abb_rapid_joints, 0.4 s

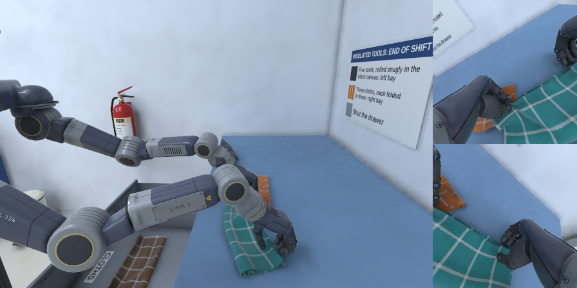R joints 2 63 -10 36 12 -62 4, 747 -162 852, -1 10 -100, 100 2 0, 25, tips 15 27 124, 21 67 125, 4 67 125, -13 68 121, -28 70 109. L joints -3 68 -41 36 26 -55 29, 745 26 866, 6 -13 -99, -100 3 -7, 0, tips 15 -38 125, 22 -50 126, 3 -50 126, -13 -47 122, -28 -49 109. Torso joints 526. Base. Camera 543 -625 1282, 15 94 -30, 99 -17 -4
T_ROB_R: MoveAbsJ [2.0,63.2,-10.1,36.2,12.0,-61.7,4.4], vmax, fine, tool0;
T_ROB_R: g_MoveTo 25.4;
T_ROB_R: Set_thumb [14.8,26.8,124.3];
T_ROB_R: Set_index [21.0,67.2,125.1];
T_ROB_R: Set_middle [4.0,67.2,124.9];
T_ROB_R: Set_ring [-12.6,67.7,121.5];
T_ROB_R: Set_little [-27.6,70.1,109.0];
T_ROB_L: MoveAbsJ [-2.8,67.8,-41.5,35.6,25.9,-55.5,29.1], vmax, fine, tool0;
T_ROB_L: g_MoveTo 0.0;
T_ROB_L: Set_thumb [15.1,-37.8,125.1];
T_ROB_L: Set_index [22.4,-50.0,125.6];
T_ROB_L: Set_middle [3.3,-49.6,126.0];
T_ROB_L: Set_ring [-12.7,-47.0,122.0];
T_ROB_L: Set_little [-27.8,-49.0,109.3];
Set_torso [526.2];
Set_base [0.0,0.0,0.0];

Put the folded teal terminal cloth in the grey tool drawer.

T_ROB_R: MoveAbsJ [1.6,66.5,-10.0,31.4,12.6,-62.4,3.1], vmax, fine, tool0;
T_ROB_R: g_MoveTo 39.6;
T_ROB_R: Set_thumb [14.7,19.0,124.3];
T_ROB_R: Set_index [21.0,75.0,125.1];
T_ROB_R: Set_middle [4.0,75.0,124.8];
T_ROB_R: Set_ring [-12.6,75.6,121.5];
T_ROB_R: Set_little [-27.6,77.8,109.0];
T_ROB_L: g_MoveTo 0.2;
T_ROB_L: Set_thumb [16.1,-53.6,119.9];
T_ROB_L: Set_index [20.3,-39.7,121.8];
T_ROB_L: Set_middle [4.0,-44.7,123.6];
T_ROB_L: Set_ring [-12.7,-47.4,122.0];
T_ROB_L: Set_little [-27.8,-49.2,109.2];
